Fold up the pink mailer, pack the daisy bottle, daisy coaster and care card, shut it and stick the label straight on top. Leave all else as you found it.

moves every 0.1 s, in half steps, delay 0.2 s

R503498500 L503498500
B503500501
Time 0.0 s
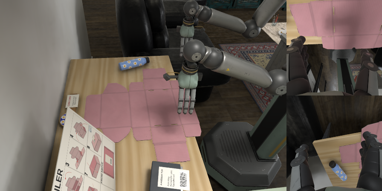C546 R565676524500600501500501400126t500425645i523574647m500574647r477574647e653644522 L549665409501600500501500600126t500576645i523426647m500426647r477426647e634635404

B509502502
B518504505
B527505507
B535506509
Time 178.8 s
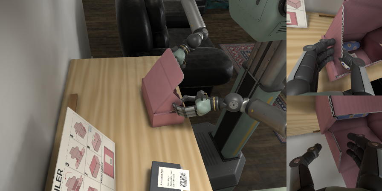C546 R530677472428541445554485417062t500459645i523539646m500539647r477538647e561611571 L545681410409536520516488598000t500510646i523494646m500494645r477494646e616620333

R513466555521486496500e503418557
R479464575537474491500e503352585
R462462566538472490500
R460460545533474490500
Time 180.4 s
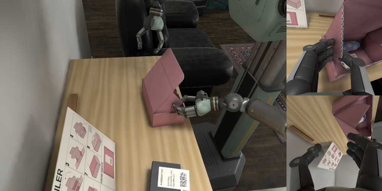C546 R510643469485589457598507481062t500459645i523539646m500539647r477539647e536564570 L545681410409536519516488598000t500510645i523494646m500494645r477494646e616620333

R531486398508454480500
R534486398503474489500e460488387
R538488400e472492401
R540490401500500500500e480498404 Le496494499
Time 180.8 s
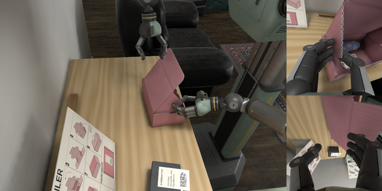C546 R514639449512594467599493516062t500459645i523539646m500539647r477539647e519559541 L545681410409536520516488598000t500509645i523494646m500494645r477493646e616620333

R538494400
R538496402
R532492414
R521496453
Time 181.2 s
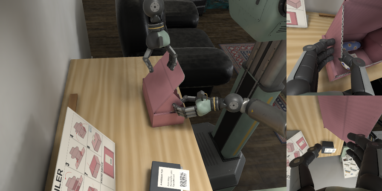C546 R523637424518593469597489522062t500459645i523539646m500539647r477539647e514558518 L545681410409536520516488598000t500509645i523494646m500493645r477493646e616620333

R507498490
hold
hold
hold
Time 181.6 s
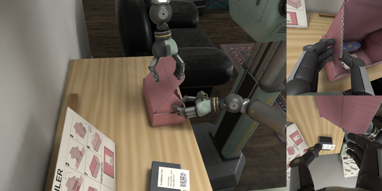C546 R528636411517594469597489522062t500459645i523539646m500539647r477539647e514559507 L545681410409535520516488598000t500509645i523494646m500493645r477493646e616620333

R527512507500504500500
R551524511500510500500
R550526516
R535524516
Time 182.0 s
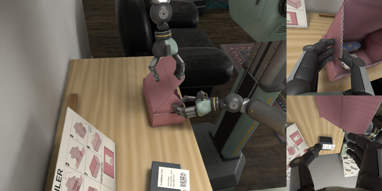C546 R529637412517593469597489521062t500459645i523539646m500539647r477539647e514560507 L545681410409536520516488598000t500509645i523494646m500493645r477493646e616620333

R530528516
R527534516
R521534516500500503500i500504501
R517532514499500504500i500505501e501516504
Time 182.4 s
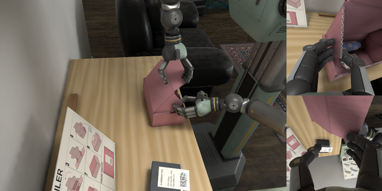C546 R537642414516593468598490518062t500459645i523536646m500539647r477539647e514564509 L545681410409536520516488598000t500509645i523494646m500493645r477493646e616620334

R511534514499500504500i500506501e501514501
R508532514499500507500i500507502 Lt500472482i500505500m500507498r500514495
R506524511499498513500 L501496501500502500500
R506514508496498518500i500506501
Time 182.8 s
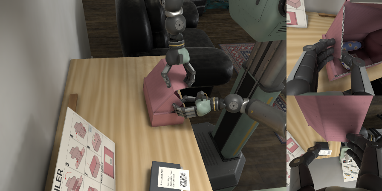C546 R541649416514594468598491517062t500459645i523536646m500539647r477539647e514568510 L545681410409535520517488598000t500509645i523494646m500493645r477493646e616620334

R507512507496500521500i500505501
R504510507496500521500 Li500506498m500508497r500514494
R503510506496500524500
R503512508496500527500
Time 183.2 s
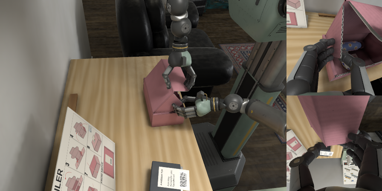C546 R542654418503594466598503518062t500459645i523540647m500539647r477539647e514569509 L545681410409535520517488598000t500509645i523493647m500493646r477493647e616620333

R503512508496500527500i500501500
R500512506496500524500
R492520506497500508500i500499500
R484528504501498493500i500498500
